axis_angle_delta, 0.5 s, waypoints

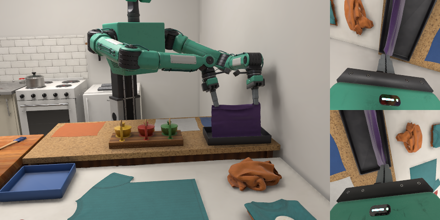R 670 70 181, 38 -3 -93, 77 -54 33, 2. L 777 229 184, 27 -19 -94, -77 54 -33, 2. Base. Camera 1605 -915 503, -78 57 -25, 59 80 -3

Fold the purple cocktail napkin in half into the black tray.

right position: -2.6 1.9 -3.2; rotation: 0.57 0.82 0.01 3.6; gripper: 0.1
left position: -2.7 1.9 -3.3; rotation: 0.51 0.86 -0.02 3.7; gripper: 0.0
base: 0.0 0.0 0.0
